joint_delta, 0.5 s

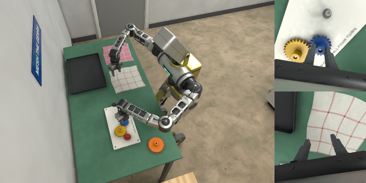R joints 111 71 -110 116 -84 87 -64, 380 -314 103, 0 0 -100, -95 -31 0, 56. L joints 82 24 -84 82 82 -91 -22, 499 89 49, 0 0 -100, -98 -18 0, 25. Torso joints 357. Base. Camera 702 706 1259, -27 -53 -80, -89 45 0

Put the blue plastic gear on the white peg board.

L495499498497496505499517 B500500500
